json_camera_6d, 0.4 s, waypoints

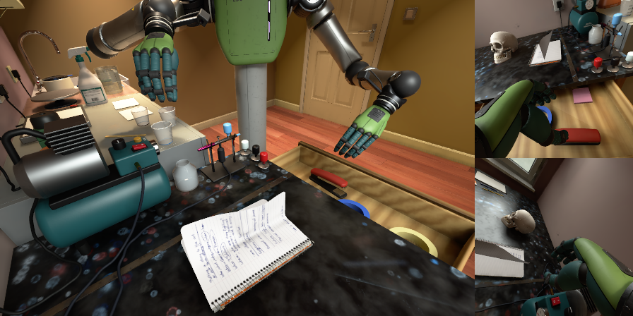R -142 -135 467, 9 96 26, 8 25 -97, 34, tips 18 36 125, 21 85 125, 4 85 125, -12 86 122, -27 84 111. L 329 -42 679, -29 67 68, 64 -40 66, 65, tips 15 -8 125, 21 -87 126, 4 -87 125, -12 -89 122, -27 -91 109. Camera 1189, -6 -84 -53
{"right": {"position": [-0.142, -0.135, 0.467], "rotation": [0.992, -0.111, 0.054, 0.081, 0.248, -0.965], "gripper": 0.034, "thumb": [0.018, 0.036, 0.125], "index": [0.021, 0.085, 0.125], "middle": [0.004, 0.085, 0.125], "ring": [-0.012, 0.086, 0.122], "little": [-0.027, 0.084, 0.111]}, "left": {"position": [0.329, -0.042, 0.679], "rotation": [-0.713, -0.626, 0.316, 0.640, -0.398, 0.657], "gripper": 0.065, "thumb": [0.015, -0.008, 0.125], "index": [0.021, -0.087, 0.126], "middle": [0.004, -0.087, 0.125], "ring": [-0.012, -0.089, 0.122], "little": [-0.027, -0.091, 0.109]}}

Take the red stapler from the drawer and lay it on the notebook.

{"right": {"position": [-0.206, -0.167, 0.508], "rotation": [0.995, -0.097, 0.034, 0.060, 0.270, -0.961], "gripper": 0.034, "thumb": [0.019, 0.037, 0.125], "index": [0.021, 0.086, 0.125], "middle": [0.004, 0.086, 0.125], "ring": [-0.013, 0.087, 0.122], "little": [-0.027, 0.085, 0.111]}, "left": {"position": [0.321, -0.002, 0.729], "rotation": [-0.549, -0.757, 0.354, 0.765, -0.284, 0.578], "gripper": 0.067, "thumb": [0.015, -0.006, 0.124], "index": [0.021, -0.088, 0.126], "middle": [0.004, -0.088, 0.125], "ring": [-0.012, -0.089, 0.122], "little": [-0.027, -0.091, 0.109]}}
